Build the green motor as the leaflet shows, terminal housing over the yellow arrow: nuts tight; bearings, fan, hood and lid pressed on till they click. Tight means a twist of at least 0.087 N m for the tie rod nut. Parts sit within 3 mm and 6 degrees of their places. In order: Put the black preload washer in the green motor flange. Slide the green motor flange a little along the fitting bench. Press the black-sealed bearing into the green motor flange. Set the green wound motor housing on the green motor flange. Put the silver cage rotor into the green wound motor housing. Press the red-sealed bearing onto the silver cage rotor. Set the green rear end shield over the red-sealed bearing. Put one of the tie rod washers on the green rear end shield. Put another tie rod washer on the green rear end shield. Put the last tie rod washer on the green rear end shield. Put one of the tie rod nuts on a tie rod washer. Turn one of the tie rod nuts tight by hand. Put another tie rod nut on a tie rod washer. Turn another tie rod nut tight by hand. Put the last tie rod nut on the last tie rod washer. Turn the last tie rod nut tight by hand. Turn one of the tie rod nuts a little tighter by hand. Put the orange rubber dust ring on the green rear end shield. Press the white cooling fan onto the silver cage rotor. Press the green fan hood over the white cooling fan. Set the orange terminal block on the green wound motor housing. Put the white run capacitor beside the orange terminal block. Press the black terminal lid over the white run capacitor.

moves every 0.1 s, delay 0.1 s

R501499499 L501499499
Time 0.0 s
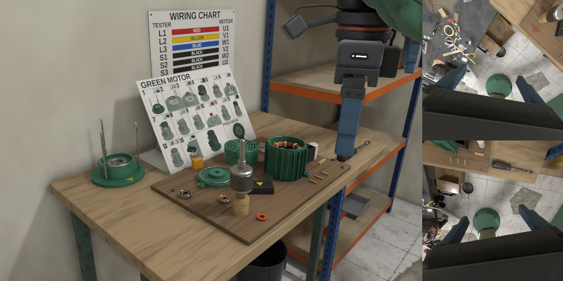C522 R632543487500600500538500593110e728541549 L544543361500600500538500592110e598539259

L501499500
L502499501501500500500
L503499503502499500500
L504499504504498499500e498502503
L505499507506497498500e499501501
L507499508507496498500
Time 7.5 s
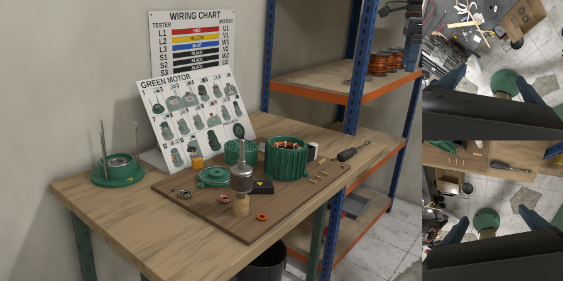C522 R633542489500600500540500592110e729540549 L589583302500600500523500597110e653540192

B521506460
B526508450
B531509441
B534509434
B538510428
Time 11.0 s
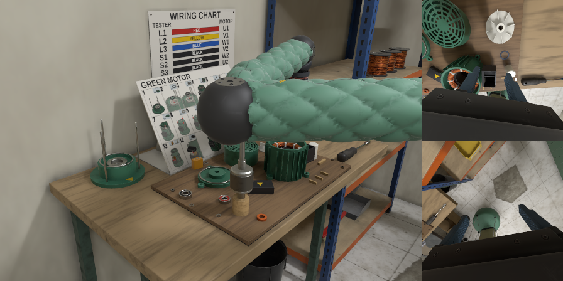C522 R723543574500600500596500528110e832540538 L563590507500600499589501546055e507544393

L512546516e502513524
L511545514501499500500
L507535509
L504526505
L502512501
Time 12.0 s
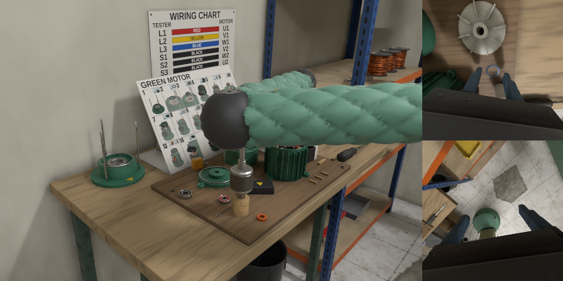C522 R723543574500600500596500528110e832540538 L568614515500600500588500547046e508551404

L502514499
L501512499
R501499499 L501507499
hold
L501500499500500500483
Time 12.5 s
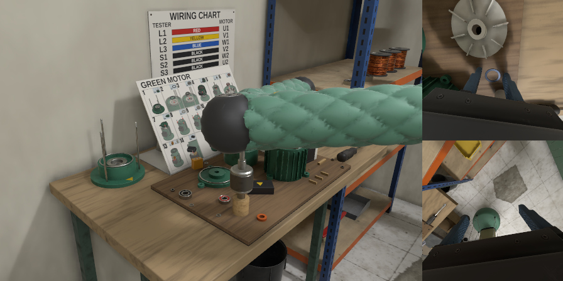C522 R723543574500600500596500528110e832540538 L569620515500600500589500546046e508553404

hold
hold
hold
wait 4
L498490499
L494479498500499500500
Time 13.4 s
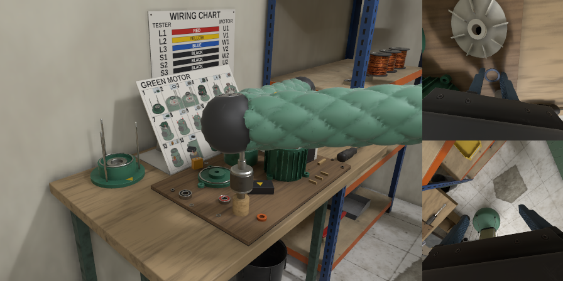C522 R723543574500600500596500528110e832541538 L569620515500600500589500546033e508553404

L482468495
L470464492500498500500
L461464490500497500500
L456467489500497500500e499487480
L451471489500497501500e499488479
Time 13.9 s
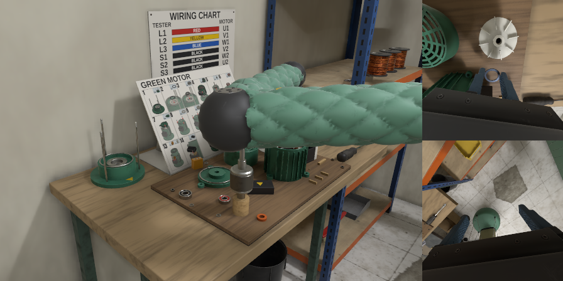C522 R723543574500600500596500528110e832540538 L557606512500600500588500548033e507549396

L450475489500497501500e499490478
L450479488500497500500
L448479488500496500500
L447482487500496501500
L448483487500497501500
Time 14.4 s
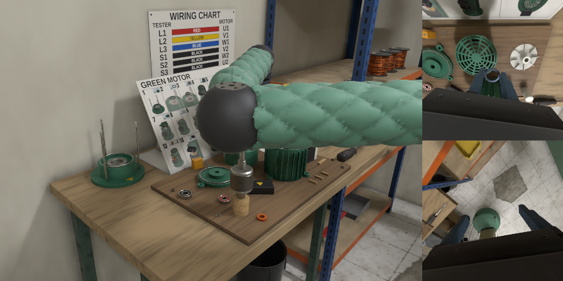C522 R723543574500600500596500528110e832541538 L531594507501600500585499553033e507543382

L449483488500497501500
L449482488500496500500
L448482488500496500500
L447482487500497501500
L447482487500497501500
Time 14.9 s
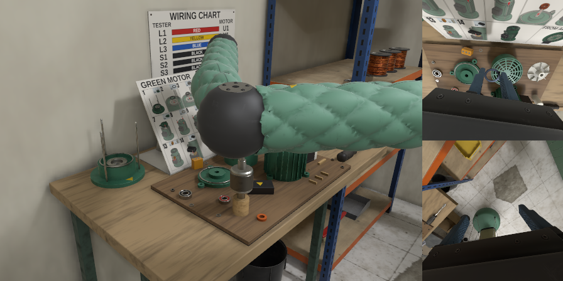C522 R723543574500600500596500528110e832541538 L504586501501600500581499558033e508542374

L447482487500497501500
L449482488500496501500
L449483488500496501500e498498509
L448482488500497501500e498497512
L448482488500497501500e497498515
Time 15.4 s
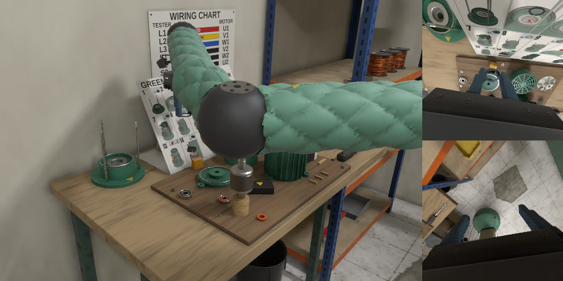C522 R723543574500600500596500528110e832540538 L476578494501600500577499563033e508540372

L449483488500497501500e498500518
L448484488500496501500e498500521
Re496501504 L447491487500496501500e498499522
L448501488500497501500e499501524
L452515489500497501500e497504523
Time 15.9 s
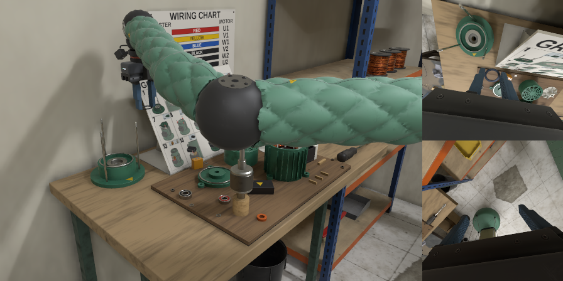C522 R723543574500600500596500528110e832540537 L449571488501600500574499568033e507539378

L460529491500497501500e498506521
L469542492e499508517
L480549495
L489550497500499502500
L493548498500499501500
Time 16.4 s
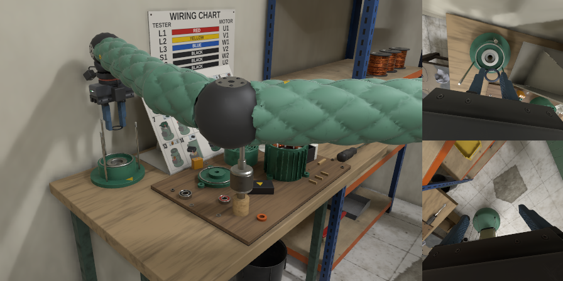C522 R723543574500600500596500528110e832541537 L429588484501600500571499570033e507542384

L496539498
L499528498
L502514499
hold
hold
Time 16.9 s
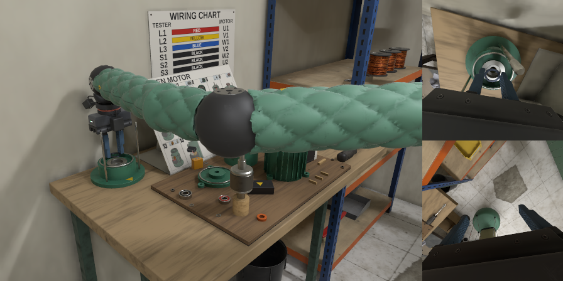C522 R723543574500600500596500528110e833541537 L427607483500600500570500571033e507546384

L501497500
hold
hold
hold
hold
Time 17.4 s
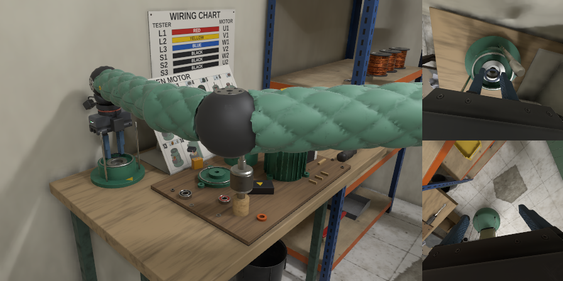C522 R723543574500600500596500528110e832541537 L427607484500600500570500571033e507546384

hold
hold
L502497500
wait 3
L503501499
L504506499
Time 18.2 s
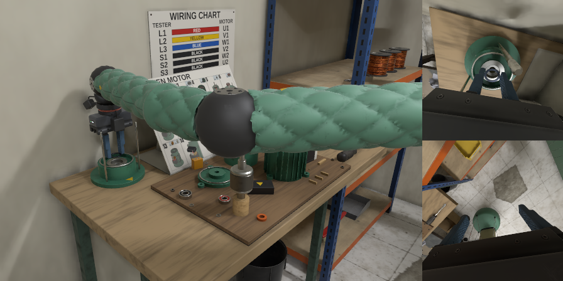C522 R723543574500600500596500528110e832541537 L427607484500600500570500571033e507546384

L503510499
L502510499
L501506499
hold
hold
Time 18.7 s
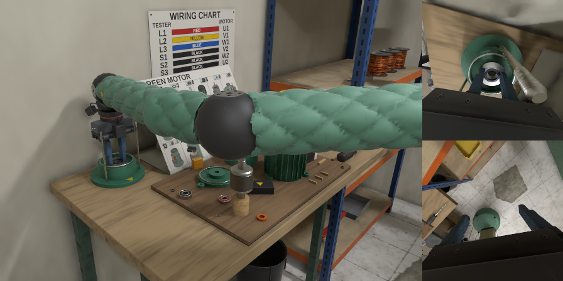C522 R723543574500600500596500528110e832541537 L428612484500600500570500571033e507547384

L502498500
hold
hold
L501498499500500500531
hold
hold
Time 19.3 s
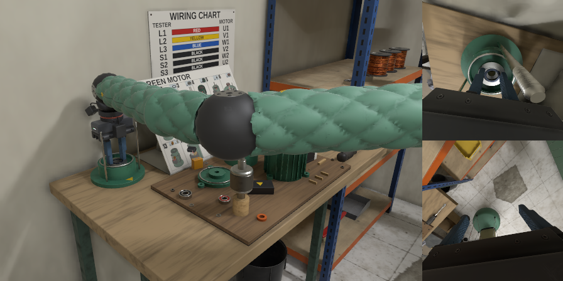C522 R723543574500600500596500528110e832541537 L428612484500600500570500571042e507547384

hold
hold
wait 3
L501500499
L501502499500500500460
L501501499500500500460
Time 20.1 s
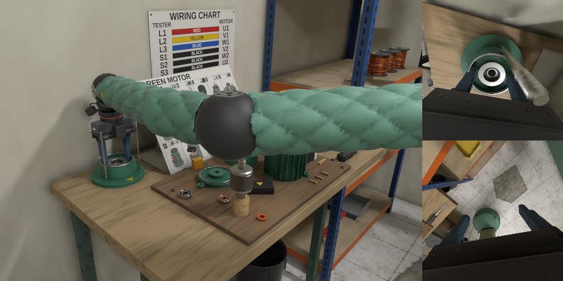C522 R723543574500600500596500528110e832541537 L428612484500600500570500571064e507547384

L501499500500500500460
L501499500500500500490
L501499500500500501490
L501499500500500501490
hold
hold
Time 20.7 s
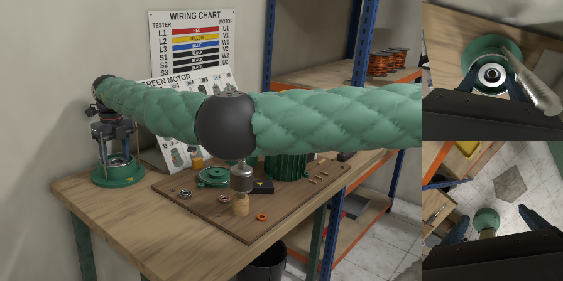C522 R723543574500600500596500528110e832541538 L428613483500600500570500571060e507547384

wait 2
L504498496
L507496492
L511496487
L514496482
L515496480
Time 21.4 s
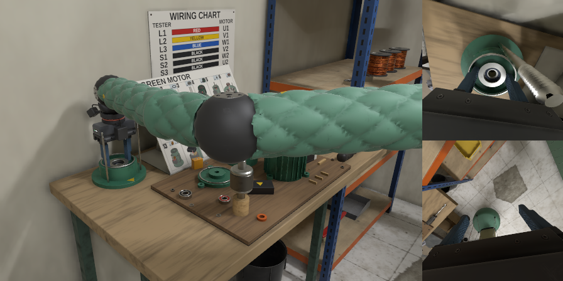C522 R723543574500600500596500528110e833541537 L429613482498600501570500571060e507546380

L514496480
L511497484
L508498488
L504498492499500499500
L503498494
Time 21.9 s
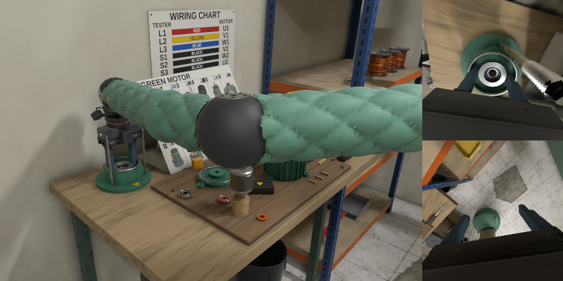C522 R723543574500600500596500528110e833541537 L434613476499600501570500571060e508544372

hold
hold
hold
L501498498
L500497499499500499514
L500497500500500500504
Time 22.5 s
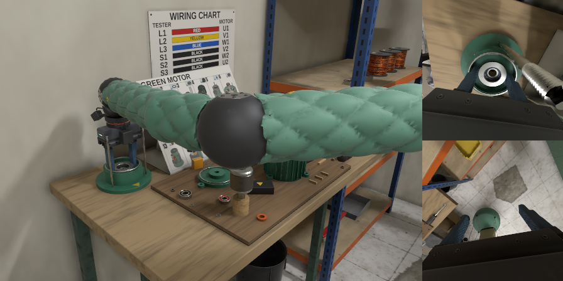C522 R723543574500600500596500528110e833541537 L434613475500600501571500571060e508544371

L500497501500500500500
hold
hold
hold
hold
hold
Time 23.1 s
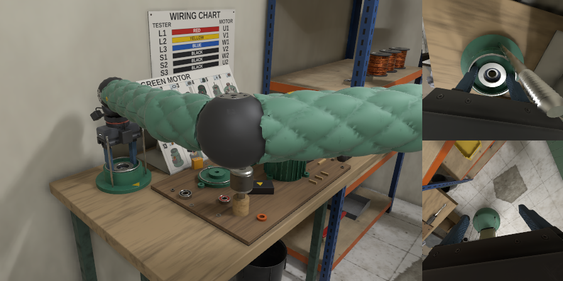C522 R723543574500600500596500528110e832541537 L434613476500600500571500571064e508545372

hold
L501487499
L501475499
L502460499
L504450498
L506443496
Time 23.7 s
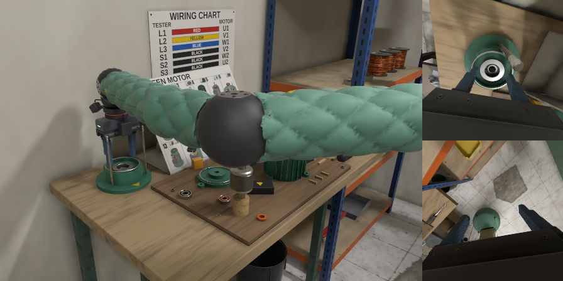C522 R723543574500600500596500528110e832541537 L434605476500600500571500571064e508544372

L510442494500499500500
L515446491
L522452487
L532472481
L540496475500499500492
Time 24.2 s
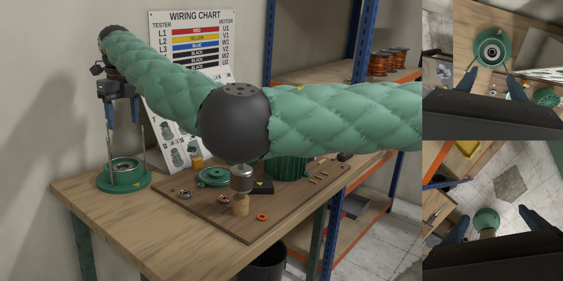C522 R723543574500600500596500528110e832541537 L440578472500600501570500571064e509540366

L541520474
L539532476500499499500
L538540478e508500471
L538540479500499499491e509501472
L537540479e509500475
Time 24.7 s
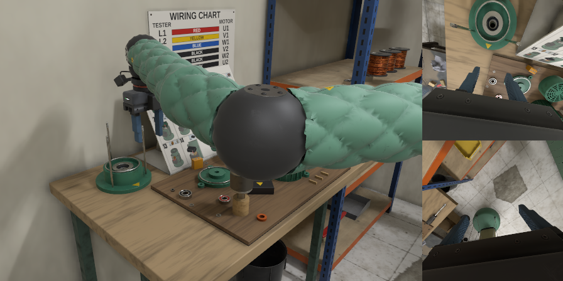C522 R723543574500600500596500528110e832541538 L459587461499600500569500572056e514536346

L537539478500499499500
L537539477500499499500
L534536480500499500500
L523530486500499500500
L513524492
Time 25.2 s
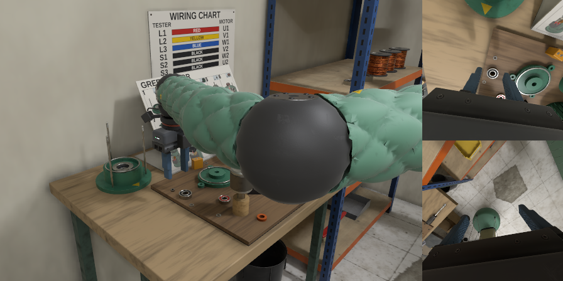C522 R723543574500600500596500528110e832540538 L477607450499600500568500574047e520534332

L505513497
hold
hold
hold
L502501499
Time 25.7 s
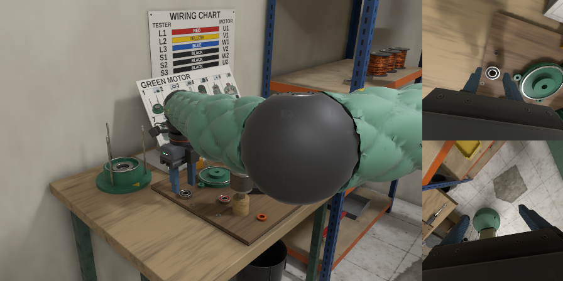C522 R723543574500600500596500528110e832540538 L480614448500600500567500574047e521534330

L502505499
L502508499
L502507499
hold
L501499499
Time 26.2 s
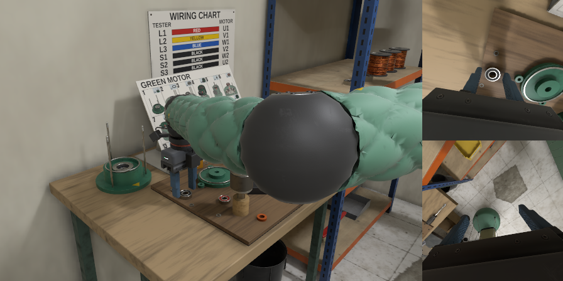C522 R723543574500600500596500528110e832540538 L481618448500600500567500574047e520534331

hold
L501498499500500500460
L501498500500500500460
L501499500500500500460
L501498500500500500460
L501498499
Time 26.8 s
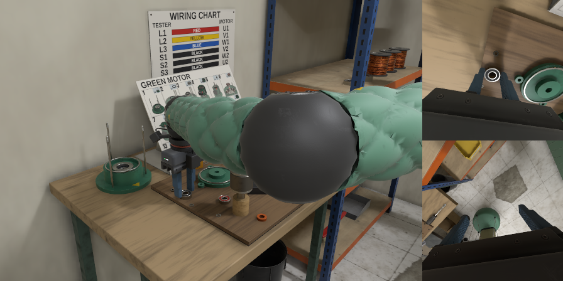C522 R723543574500600500596500528110e832540538 L481618448500600500567500574034e520534331

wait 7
L501499499
hold
hold
L498490500
L494481503
L484473509e494506512
L475471515500501500500e490509521
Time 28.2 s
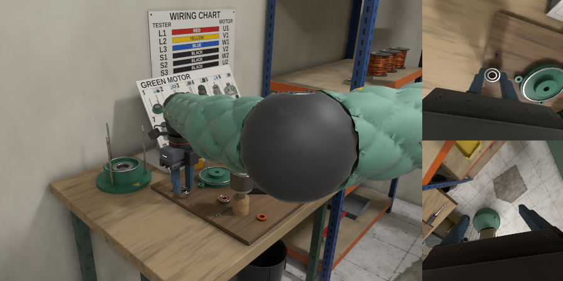C522 R723543574500600500596500528110e832540538 L479615449500600500567500574033e520533331

L467468520
L465468522
L464469522500501501500
L462470523
L460478524500501501500
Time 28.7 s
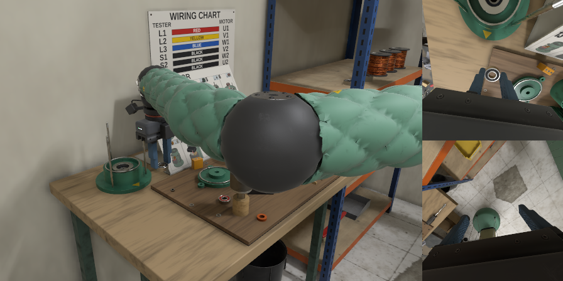C522 R723543574500600500596500528110e832541538 L463600458501600500568500573033e515537343

L457487525500501501500
L456496526500501501500
L457502526501501501500
L465514521500501501500
L476523514
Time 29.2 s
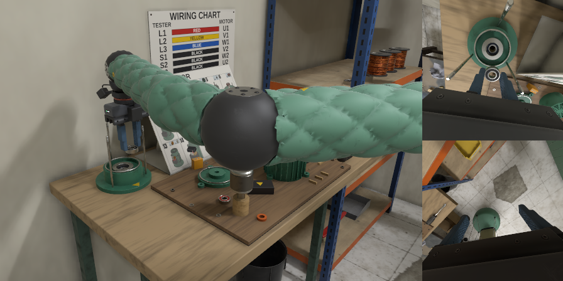C522 R723543574500600500596500528110e832541538 L441595472501600500570499572033e509541364

L487526507
L496521501
L501512498
L502503499
hold
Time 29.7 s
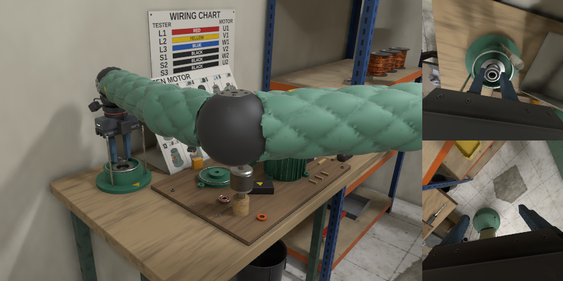C522 R723543574500600500596500528110e833540537 L434606475500600500570500572033e508543372

L501498500
hold
hold
hold
L501501499
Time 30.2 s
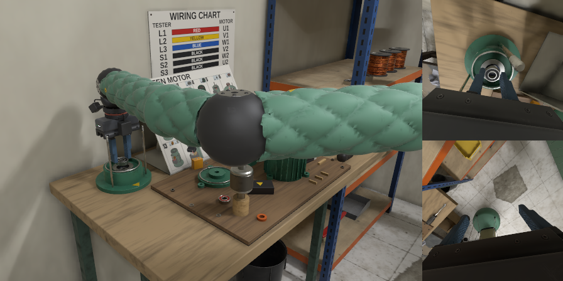C522 R723543574500600500596500528110e832541537 L434607476500600500570500572033e508544372

L501505500
L501507500
L502506500
L502506499
L501506499
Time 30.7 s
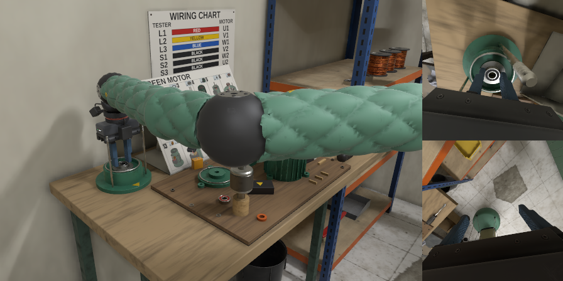C522 R723543574500600500596500528110e832541537 L434610476500600500570500572033e508544372

hold
L501501499
hold
hold
L501498499
L501497499
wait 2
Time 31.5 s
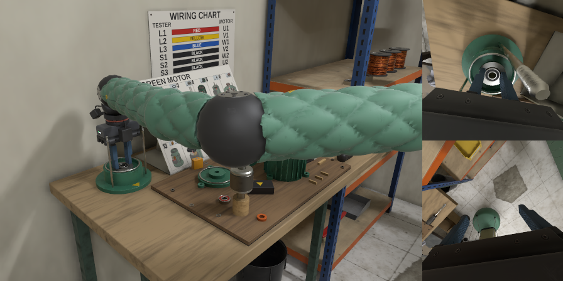C522 R723543574500600500596500528110e832541538 L434611476500600500570500572033e508544373

hold
hold
hold
L501496499
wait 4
L502497499
hold
hold
hold
L501497499500500500514
L501497499500500500510
hold
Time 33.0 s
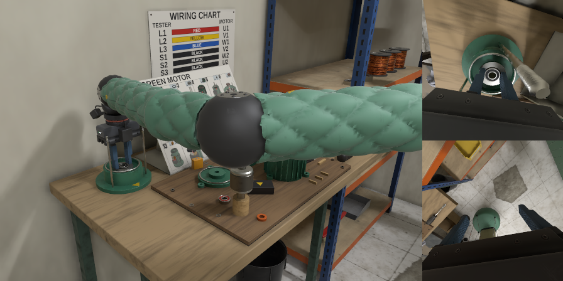C522 R723543574500600500596500528110e833541537 L434611476500600500570500572039e508544372

hold
L502499500
hold
hold
hold
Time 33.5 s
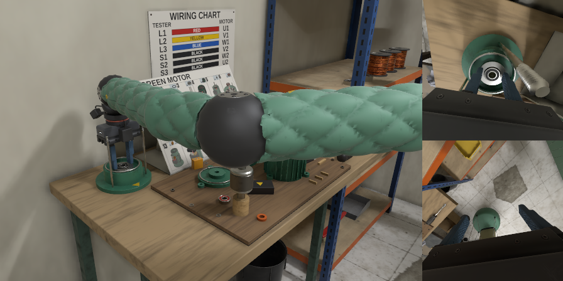C522 R723543574500600500596500528110e832541537 L434611476500600500570500572043e508544372

hold
L501486500
L501474500
L502458500
L505449500500501500500
L510443500
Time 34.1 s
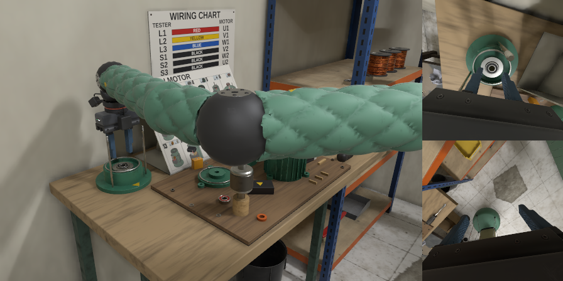C522 R723543574500600500596500528110e833541537 L434600476500600500570500572043e508543372

L515443500
L522445500
L530454500500501500500
L542470501
L553486502500502500500
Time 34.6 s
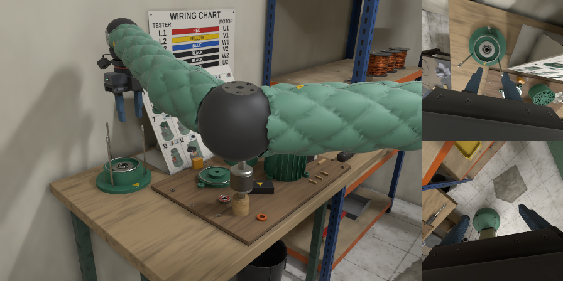C522 R723543574500600500596500528110e832541537 L445574476500600500571500570043e508540368

L558498502
L560504502500502499493
L559508502500502499500
L559509503500502499500
L560509502500502499500
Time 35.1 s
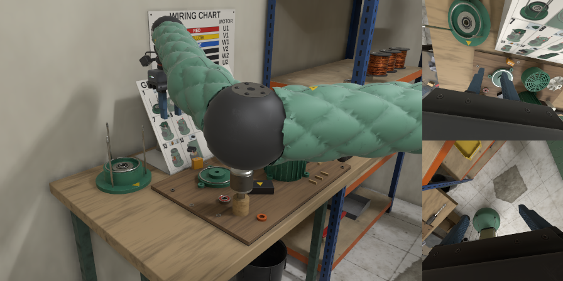C522 R723543574500600500596500528110e832541537 L474575478499600500573500568036e510538358

L560509502500502499500
L559508502
L560509502500502499500
L558509502
L559509503500502499489
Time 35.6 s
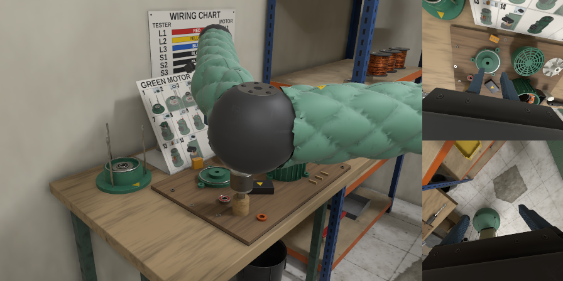C522 R723543574500600500596500528110e832541538 L503580479499600500575500566036e512537353

L559508503500502499500
L560508503
L560508502500502499500
L560508502
L558508502500502500500
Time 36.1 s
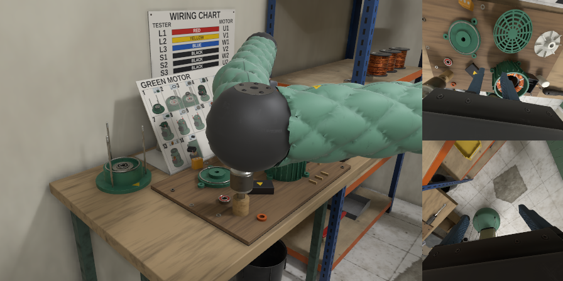C522 R723543574500600500596500528110e832541538 L533585480500600500577500563030e511538355

L554509502500502500500
L540512501
L524514501
L511510500
L504503499
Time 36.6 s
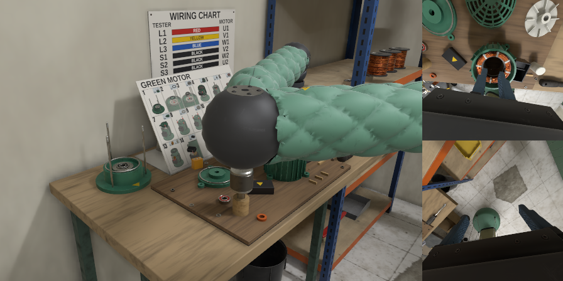C522 R723543574500600500596500528110e832540538 L553591481500600500579500562025e509540362

hold
hold
L501507499
L502517499
L502526499
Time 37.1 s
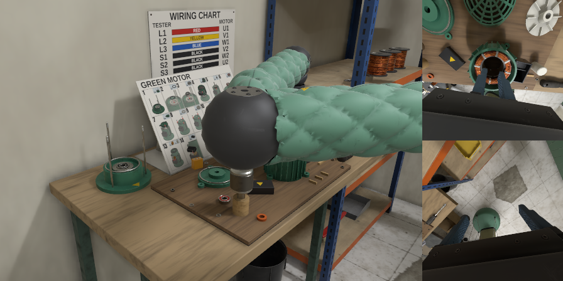C522 R723543574500600500596500528110e832540538 L553594481500600500579500562025e509541363

L501528499
L501527499
L501523499
L501513499
L501503499501500500535
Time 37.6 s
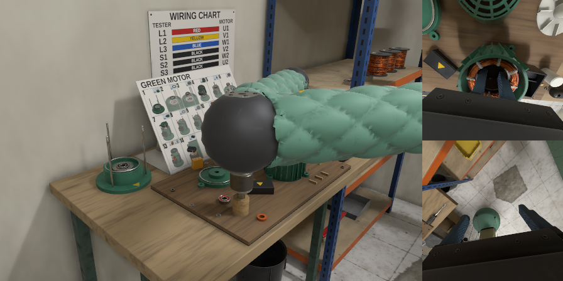C522 R723543574500600500596500528110e832540538 L553608481500600500579500562025e509542363

L501497499
L501496499
L500496499
hold
hold
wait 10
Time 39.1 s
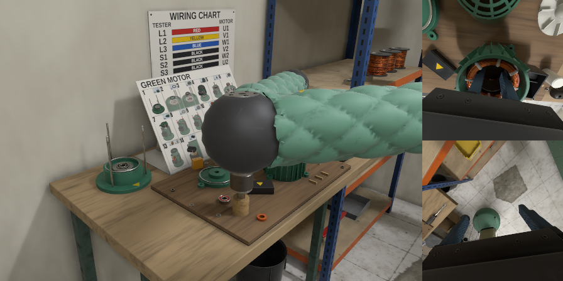C522 R723543574500600500596500528110e832540538 L553608481500600501578499562034e509542362

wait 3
L500485500
L498472499500502500500
L491456499500504500500
L482446499500507500500
L471445499501510500500
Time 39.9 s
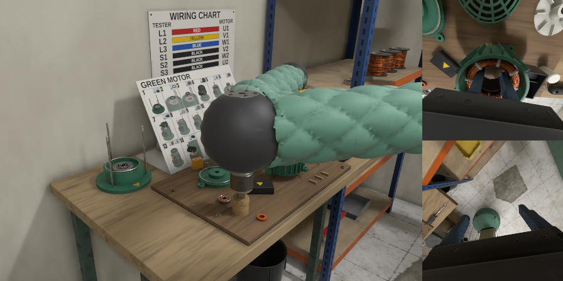C522 R723543574500600500596500528110e832540538 L551601481500600500580500560033e510541361

L461450499501514500500
L452459498501517500500
L447467497501518500500
L445470497501518500500
L446471497501518500500
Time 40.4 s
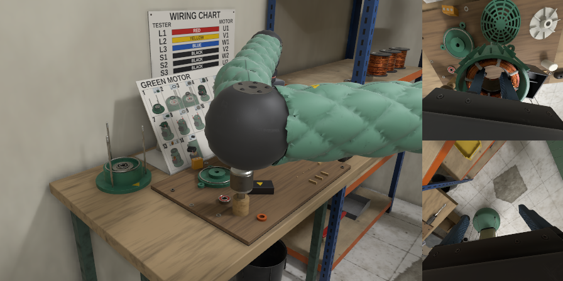C522 R723543574500600500596500528110e832540538 L530582480500600499593500537034e511537355

L446470497501519500500
L448471497501519500500
L447470497501518500500
L446470497501518500500
L447471497501518500500
